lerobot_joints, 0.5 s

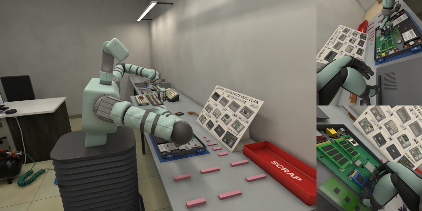R joints 75 50 -76 131 67 -107 134, 439 -78 21, 0 7 -100, 100 -1 0, 10, tips 15 23 91, 15 53 92, 5 37 54. L joints 102 101 -89 125 126 -50 -4, 448 253 162, 0 1 -100, -57 82 1, 26, tips 13 -20 104, 18 -59 105, 4 -59 105. Torso joints 177. Base. Camera 127 -943 534, 22 92 -32, 97 -25 -3
{"right_j1.pos": 74.9, "right_j2.pos": 50.3, "right_j3.pos": -75.6, "right_j4.pos": 131.2, "right_j5.pos": 67.3, "right_j6.pos": -107.3, "right_j7.pos": 134.0, "right_grip.pos": 12, "right_thumb_x.pos": 14.7, "right_thumb_y.pos": 23.4, "right_thumb_z.pos": 90.7, "right_index_x.pos": 15.3, "right_index_y.pos": 53.5, "right_index_z.pos": 91.5, "right_middle_x.pos": 5.1, "right_middle_y.pos": 37.5, "right_middle_z.pos": 54.2, "left_j1.pos": 101.9, "left_j2.pos": 100.8, "left_j3.pos": -89.2, "left_j4.pos": 124.8, "left_j5.pos": 125.8, "left_j6.pos": -50.5, "left_j7.pos": -3.6, "left_grip.pos": 32, "left_thumb_x.pos": 13.0, "left_thumb_y.pos": -20.3, "left_thumb_z.pos": 104.4, "left_index_x.pos": 18.0, "left_index_y.pos": -58.7, "left_index_z.pos": 105.0, "left_middle_x.pos": 3.6, "left_middle_y.pos": -58.7, "left_middle_z.pos": 104.9, "t1.pos": 177.5, "forward.pos": 0.0, "left.pos": 0.0, "turn_left.pos": 0.0}

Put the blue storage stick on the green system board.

{"right_j1.pos": 74.9, "right_j2.pos": 50.3, "right_j3.pos": -75.6, "right_j4.pos": 131.3, "right_j5.pos": 67.3, "right_j6.pos": -107.3, "right_j7.pos": 134.0, "right_grip.pos": 15, "right_thumb_x.pos": 14.7, "right_thumb_y.pos": 21.3, "right_thumb_z.pos": 90.8, "right_index_x.pos": 15.1, "right_index_y.pos": 55.5, "right_index_z.pos": 91.6, "right_middle_x.pos": 5.2, "right_middle_y.pos": 37.5, "right_middle_z.pos": 54.1, "left_j1.pos": 101.9, "left_j2.pos": 100.8, "left_j3.pos": -89.2, "left_j4.pos": 124.8, "left_j5.pos": 125.8, "left_j6.pos": -50.5, "left_j7.pos": -3.5, "left_grip.pos": 33, "left_thumb_x.pos": 13.1, "left_thumb_y.pos": -20.0, "left_thumb_z.pos": 104.4, "left_index_x.pos": 17.6, "left_index_y.pos": -58.9, "left_index_z.pos": 104.8, "left_middle_x.pos": 2.9, "left_middle_y.pos": -58.8, "left_middle_z.pos": 105.4, "t1.pos": 177.5, "forward.pos": 0.1, "left.pos": 0.0, "turn_left.pos": 0.0}
